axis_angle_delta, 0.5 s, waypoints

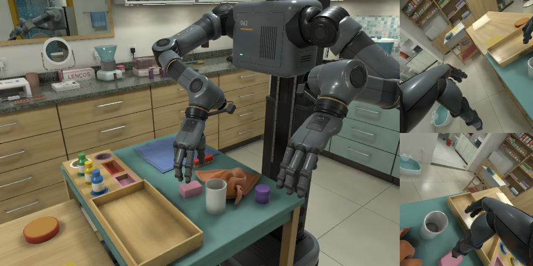R 538 155 126, 1 0 -100, 90 44 1, 87, tips 17 -5 124, 28 99 125, 6 98 125, -13 40 66. L 459 436 204, 1 -1 -100, -99 -12 0, 96, tips 17 13 122, 29 -106 123, 6 -107 125, -18 -107 121. Base. Camera 969 755 544, -56 -73 -39, -79 61 -2

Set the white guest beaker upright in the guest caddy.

right position: -3.9 5.4 -0.4; rotation: -0.04 -0.02 1.00 2.2; gripper: 8.8; thumb: 0.0 -0.1 0.0; index: 0.0 0.0 0.0; middle: 0.0 0.0 0.0; ring: 0.0 0.0 -0.1
left position: 0.0 0.0 0.0
